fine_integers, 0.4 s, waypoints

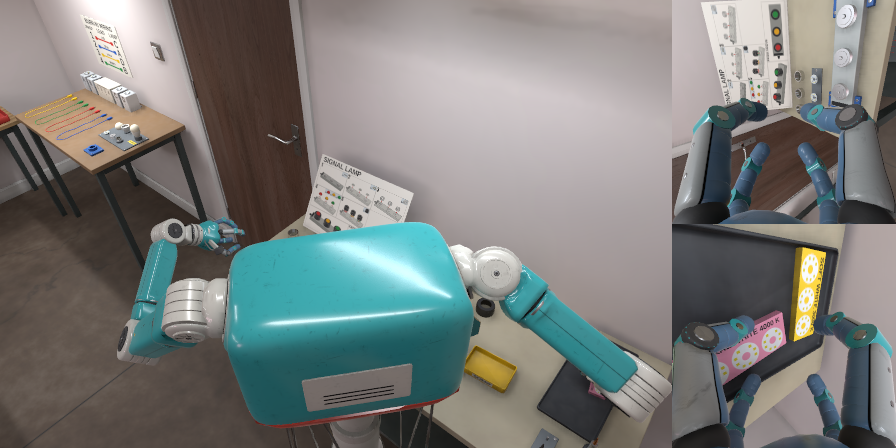R 65 -706 49, 44 -51 -74, -18 -86 48, 72, tips 0 -43 123, 43 0 123, 0 42 123, -43 0 123. L 510 269 316, 44 -69 -58, -82 -4 -57, 44, tips 0 29 123, 29 0 123, 0 -29 123, -29 0 123. Base. Camera -570 47 1237, 76 -6 -65, -13 -99 -7
6492,-70617,4853,25216,-796,6648,7174,0,-4296,12289,4285,0,12307,0,4218,12294,-4268,0,12309,51045,26884,31565,17001,-20960,13916,4404,0,2869,12295,2882,0,12304,0,-2875,12307,-2882,0,12303,0,0,0

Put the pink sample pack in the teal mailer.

6435,-70556,3371,25214,-766,6654,6394,0,-3846,12289,3835,0,12307,0,3768,12294,-3818,0,12309,51065,26881,31562,16999,-20959,13923,4408,0,2871,12307,2897,0,12353,0,-2908,12356,-2898,0,12352,5,-2,-3
